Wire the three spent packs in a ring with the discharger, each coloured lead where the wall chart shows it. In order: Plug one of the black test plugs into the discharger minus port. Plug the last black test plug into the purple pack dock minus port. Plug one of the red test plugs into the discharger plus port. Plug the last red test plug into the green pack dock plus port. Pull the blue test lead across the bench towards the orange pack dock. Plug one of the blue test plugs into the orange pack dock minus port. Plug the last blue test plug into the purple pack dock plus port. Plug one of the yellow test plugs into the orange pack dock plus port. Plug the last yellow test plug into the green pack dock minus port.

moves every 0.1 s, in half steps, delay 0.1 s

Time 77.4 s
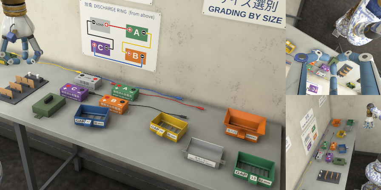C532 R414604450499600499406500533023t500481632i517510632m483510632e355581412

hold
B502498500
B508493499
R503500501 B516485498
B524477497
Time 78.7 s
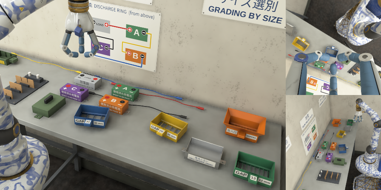C532 R458604468499600500407500536023t500481632i517510632m483510632e397582432

B536462494
B531471496
B525478497
B516485498
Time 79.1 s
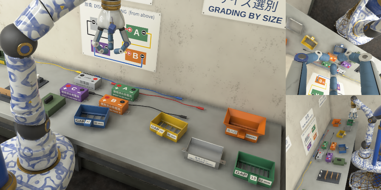C532 R480603476500600499407500538023t500481632i517510632m483510632e418581442

B508493499
hold
hold
hold
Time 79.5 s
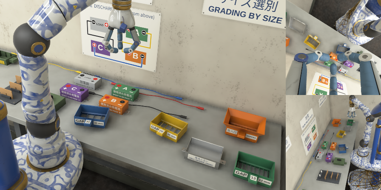C532 R485603478499600500408500538023t500481632i517510632m483510632e423581444

hold
R495504506
R497508527498496497500
R502520569497490492500
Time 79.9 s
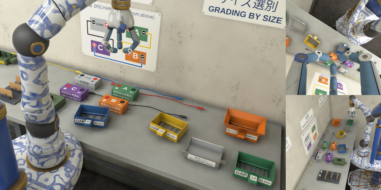C532 R485603478499600500408500538023t500481632i517510632m483510632e423581444

R505540626498484487500e501494553
R499564676499476484500e499496576
R486598714499470484500
R466636738502464489500
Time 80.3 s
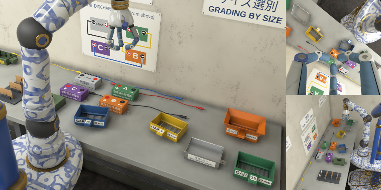C532 R486611502508600498404508527023t500481632i517510632m483510632e423581456

R438670743505464497500e512514601
R412692720508466504500e519520594
R392702688512470514500e521526583
R377694649513476518500e521528568
